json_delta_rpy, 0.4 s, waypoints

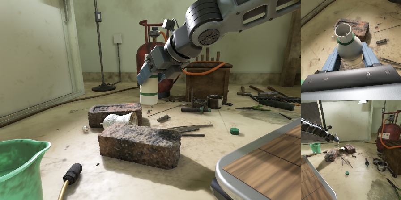R 681 186 216, 81 11 -58, 10 -99 -5, 54. Camera 242 448 291, 83 -49 -27, -52 -85 -2

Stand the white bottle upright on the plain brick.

{"arm": {"position": {"x": -39.7, "y": 60.7, "z": -42.1}, "rotation": {"roll": -2.7, "pitch": -0.8, "yaw": 4.4}, "grip": 0.51}}
